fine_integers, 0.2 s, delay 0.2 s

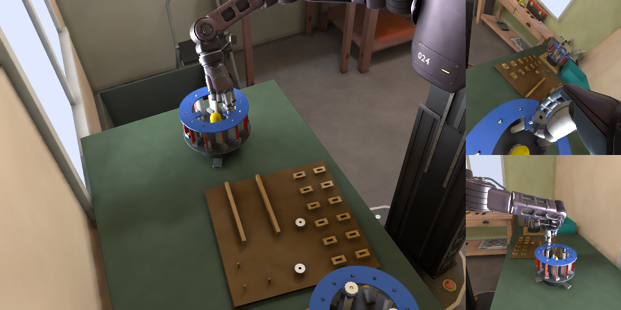R 480 -352 1052, 0 0 -100, 18 98 0, 18, tips 13 22 104, 20 53 106, 6 53 105, -8 35 47, -18 35 43. Base. Camera 890 504 1853, -29 -62 -73, -86 51 -9
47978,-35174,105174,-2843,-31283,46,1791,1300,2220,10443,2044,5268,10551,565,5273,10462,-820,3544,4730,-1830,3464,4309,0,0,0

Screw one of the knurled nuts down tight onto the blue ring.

48041,-35153,104640,-2845,-31281,47,303,1434,3204,10226,1932,4760,10414,531,4917,10309,-832,3471,4797,-1804,3467,4307,0,-9,1
